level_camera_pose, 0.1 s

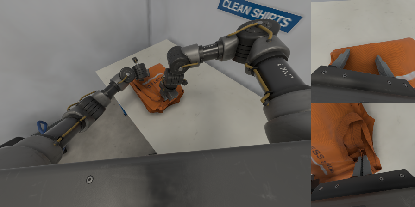R 59 548 384, -9 99 14, 53 17 -83, 3. L -108 562 592, -12 74 66, 98 0 18, 77. Base. Head -5 58. Camera 644, 0 85 53, 100 0 0
R515637346491599514553517417003 L473641398488574566598500518077 B500500500 E500500

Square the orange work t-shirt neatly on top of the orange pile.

R514638347491599514553517417000
